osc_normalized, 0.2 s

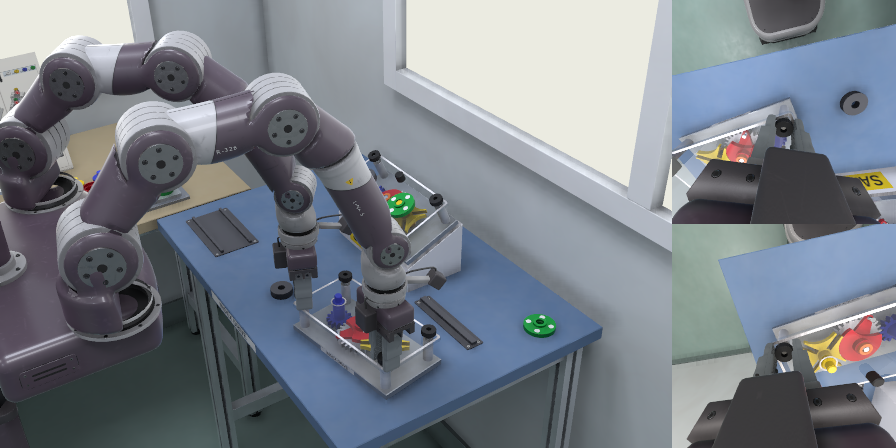R 447 -280 78, -1 0 -100, 0 100 0, 25. L 412 -67 79, -1 1 -100, 38 93 0, 25. Base. Camera -114 -1154 998, 41 74 -54, 86 -51 -4

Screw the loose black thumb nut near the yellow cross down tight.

[0.002, 0.000, 0.000, 0.000, 0.000, 0.000, 0.24, 0.002, 0.003, 0.000, 0.004, 0.001, 0.000, 0.24, 0.000, 0.000, 0.000]
